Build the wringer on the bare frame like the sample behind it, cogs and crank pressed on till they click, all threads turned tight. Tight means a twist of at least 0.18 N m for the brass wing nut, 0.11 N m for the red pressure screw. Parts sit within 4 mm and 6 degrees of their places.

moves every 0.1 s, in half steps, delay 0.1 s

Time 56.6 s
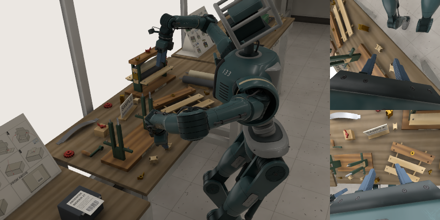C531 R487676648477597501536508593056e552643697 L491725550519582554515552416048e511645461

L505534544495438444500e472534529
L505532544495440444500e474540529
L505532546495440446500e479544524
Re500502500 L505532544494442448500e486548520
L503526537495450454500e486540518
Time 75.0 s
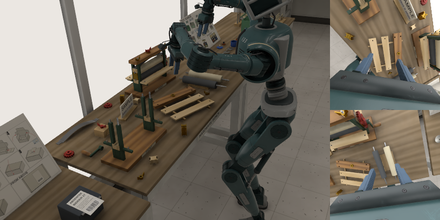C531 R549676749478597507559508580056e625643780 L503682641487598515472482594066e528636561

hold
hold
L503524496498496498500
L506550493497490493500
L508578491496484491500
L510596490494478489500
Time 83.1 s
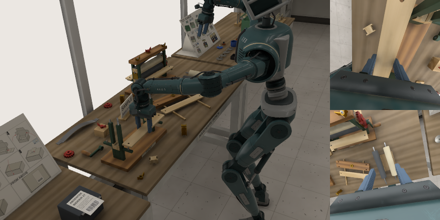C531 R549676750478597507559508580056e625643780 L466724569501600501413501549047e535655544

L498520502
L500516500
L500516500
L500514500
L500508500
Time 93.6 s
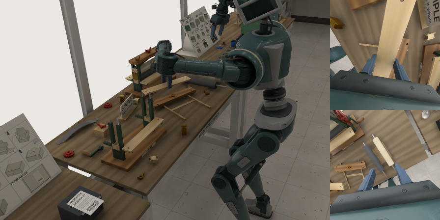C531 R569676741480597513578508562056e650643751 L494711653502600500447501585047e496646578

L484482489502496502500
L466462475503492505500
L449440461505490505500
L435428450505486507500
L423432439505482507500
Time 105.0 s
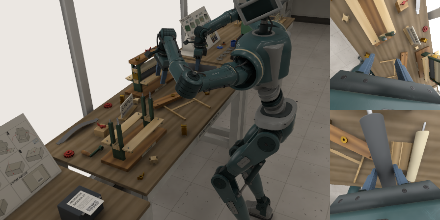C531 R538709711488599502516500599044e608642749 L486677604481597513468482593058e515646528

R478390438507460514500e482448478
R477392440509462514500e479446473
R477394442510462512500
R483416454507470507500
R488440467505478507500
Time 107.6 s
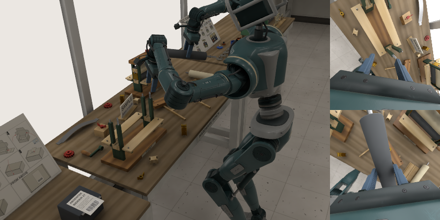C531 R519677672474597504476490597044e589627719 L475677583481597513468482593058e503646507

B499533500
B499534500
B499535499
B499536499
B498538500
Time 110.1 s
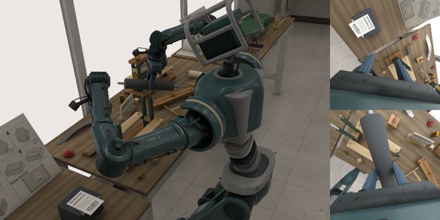C531 R473677589474597504477490597044e544627637 L428677501481597513468482593058e457646425

B500516500
B500514500
B500511500
B499508500
B499505500
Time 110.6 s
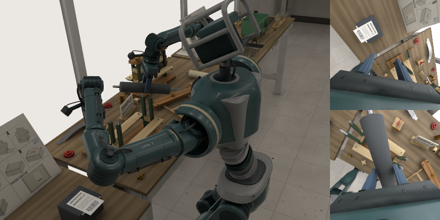C531 R470677583474597504477490597044e540627631 L425677495481597513468482593058e453646419

B500503500
hold
hold
hold
hold
hold
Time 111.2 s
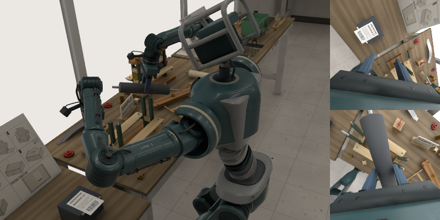C531 R470677583474596504477490597044e540627630 L425677494481597513468482593058e453646418

R495498485502490500500
R491502465506478501500
R483506443508464500500
R478508428509452498500
R473508411509442494500
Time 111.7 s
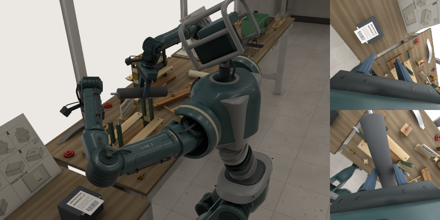C531 R466678571474597503452485587044e531626625 L425677494481597513468482593058e453646418

R473510403509438487500
R479510414507444477500
R488508436504458470500
R495504456501470474500
R497500473501482484500e473500464
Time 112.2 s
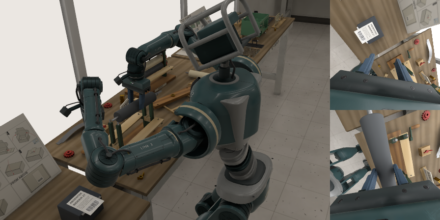C531 R461682551495600500417496555044e512629609 L425677494481597513468482593058e453646418

R499498485502490490500e488496479
R499496494501496496500
hold
R500496500500500500500
hold
hold
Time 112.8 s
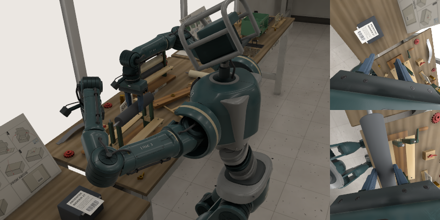C531 R461682549500600500414499551044e510629606 L425677494481597513468482593058e453646418

hold
R495498525
R488498551
R482500568
R481500574
R479500575
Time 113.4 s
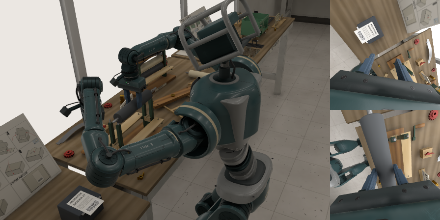C531 R458682561499600500414499551044e514631612 L425677494481597513468482593058e453646418

R479502573
R483514564
R488530551
R492550527
R498560508500500500500
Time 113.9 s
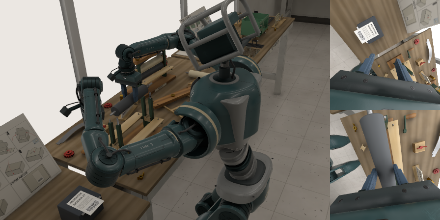C531 R453688578500600501414499551044e516637618 L425677494481597513468482593058e453646418

R502566500
R500568498
R500568498e495526503
R500566498
R500562500
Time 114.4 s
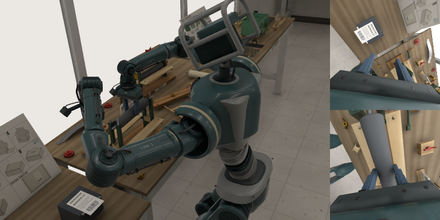C531 R453708578500600500414500551044e515645620 L425677494481597513468482593058e453646418

R502560500
R502546500
R500530500
R500520500
R502516500
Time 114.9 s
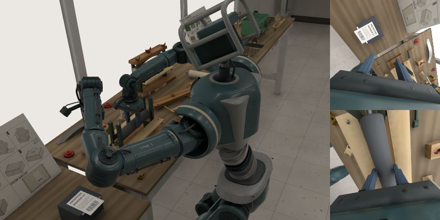C531 R453722578500600500414500551044e514652620 L425677494481597513468482593058e453646418

R502512502
R502510502
R502508502
R502506502
R502502502
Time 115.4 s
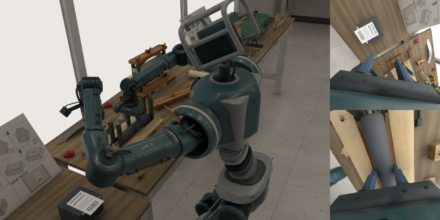C531 R454726578500600500414500551044e514654620 L425677494481597513468482593058e453646418

hold
hold
R500500500
hold
R500498498
R500502500500500500510
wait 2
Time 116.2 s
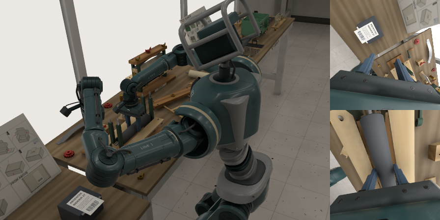C531 R453726578499600500414499551053e514654620 L425677494481597513468482593058e453646418

hold
R500498498
R500482498
R500462500
R500446500
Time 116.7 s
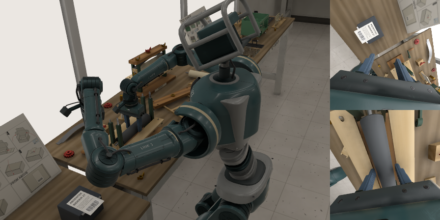C531 R453723578500600500414500551054e514652620 L425677494481597513468482593058e453646418

R500440500
R500448500
R500464500
R500482500
hold
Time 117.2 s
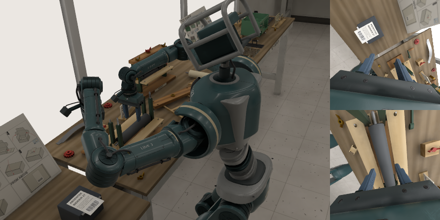C531 R454710578500600500414499551054e515646620 L425677494481597513468482593058e453646418

hold
hold
R511480504496498499493
R527454510492494500500
R543426517487488502500e550468537
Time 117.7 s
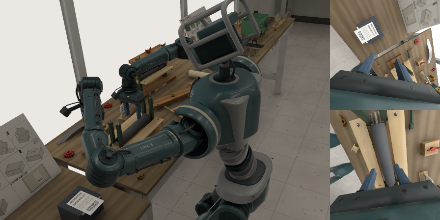C531 R456705579499600497413501549047e518645623 L425677494481597513468482593058e453646418

R559414522485486501500e567466544
R572418525479482502500
R586430530475478503500
R598454538473476505500
R608480540470474506500
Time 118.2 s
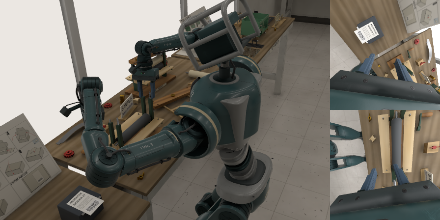C531 R477686587498598478405505532047e542642637 L425677494481597513468481593058e453646418

R606512540468474508500
R601538537470476506500
R583568531476480505500e609546514
R563594523483486505500
R546606515487490503500
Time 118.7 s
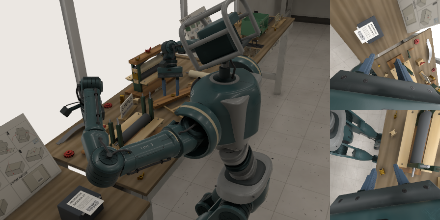C531 R501699596498590455401504511047e573655644 L425677494481597513468481593058e453646418

R540612514489492504500
R536612515489492504500
R534608513491492504500
R525584509493494503500
R517556508496498501500
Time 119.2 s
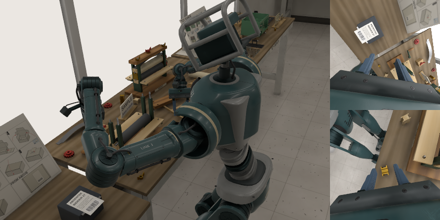C531 R511727599499585447400501504047e583665643 L425677494481597513468482593058e453646418

R509534504498498502500
R505516503
R502506500
hold
R500500500
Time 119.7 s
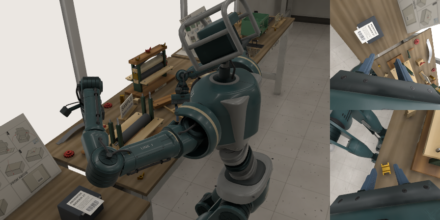C531 R512732600499584446400501503047e584666642 L425677494481597513468482593058e453646418

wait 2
R500518500
R500536500500502502500
R500540500e492504500
R500534500
R498524502
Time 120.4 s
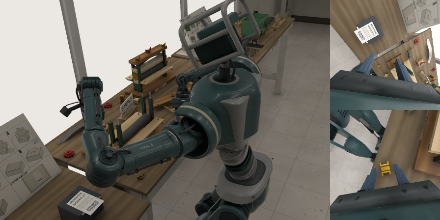C531 R512739600498584446400500503047e582667643 L425676494481597513468482593058e453646418

R500514500502500500460
R500506500502500500460
R500502500500500500460
R500500500500500500465
hold
